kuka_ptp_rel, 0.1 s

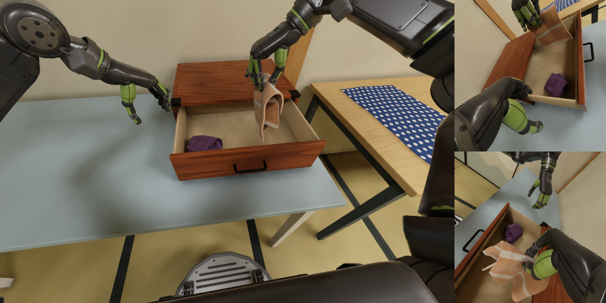R joints 114 42 -94 76 131 -81 -45, 508 -166 248, -1 0 -100, 14 99 0, 6, tips 15 29 124, 21 50 125, 9 51 126, -13 48 122, -28 86 110. L joints 87 45 -58 102 91 -83 5, 482 135 208, 0 0 -100, -61 79 0, 66, tips 15 -6 125, 21 -87 126, 4 -87 125, -13 -87 122, -28 -90 109. Torso joints 259. Base. Head -8 49. Camera 100 -11 464, 65 -9 -76, -14 -99 0

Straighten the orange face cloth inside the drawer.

R: PTP_REL {A1 1.32, A2 0.00, A3 -1.30, A4 2.16, A5 -1.05, A6 2.89, A7 4.51}
R: GRIP(0.0)
L: GRIP(66.3)
